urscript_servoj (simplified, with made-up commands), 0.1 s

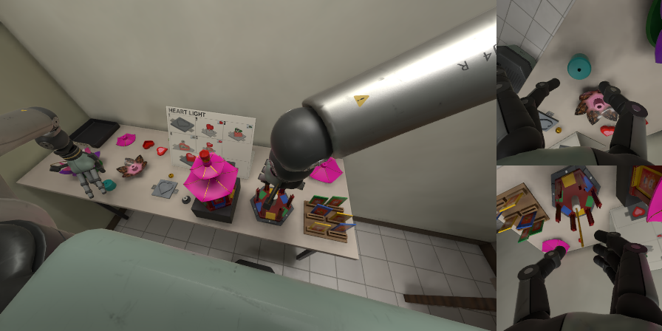R joints 127 7 -108 134 -70 -1 139, 404 -18 1069, 40 -2 -92, 22 97 7, 43, tips 0 -31 146, 23 31 148, 0 30 148, -23 31 148. L joints 90 76 -124 49 -65 22 -75, 371 753 865, -2 -2 -100, 79 61 -3, 62, tips 0 41 145, 23 -103 129, 0 -39 147, -23 -103 129. Torso joints 781. Base. Head 13 53. Camera 126 20 1499, 58 13 -81, 22 -98 0
right: servoj([2.2172, 0.1136, -1.8787, 2.3417, -1.2248, -0.0127, 2.4234])
right: rq_move(167)
right: set_thumb([0.000, -0.031, 0.146])
right: set_index([0.023, 0.031, 0.148])
right: set_middle([0.000, 0.030, 0.148])
right: set_ring([-0.023, 0.031, 0.148])
left: servoj([1.5789, 1.3216, -2.1678, 0.8536, -1.1311, 0.3798, -1.3004])
left: rq_move(130)
left: set_thumb([0.000, 0.041, 0.145])
left: set_index([0.023, -0.103, 0.129])
left: set_middle([0.000, -0.039, 0.147])
left: set_ring([-0.023, -0.103, 0.129])
set_torso([0.781])
set_base([0.000, 0.000, 0.0000])
set_head([0.2236, 0.9335])

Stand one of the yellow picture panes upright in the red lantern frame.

right: rq_move(34)
right: set_thumb([0.000, -0.069, 0.147])
right: set_index([0.023, 0.097, 0.133])
right: set_middle([0.000, 0.070, 0.148])
right: set_ring([-0.023, 0.098, 0.133])
left: set_thumb([0.000, 0.040, 0.145])
left: set_index([0.023, -0.103, 0.128])
left: set_ring([-0.023, -0.103, 0.128])
set_base([0.000, 0.000, -0.0002])
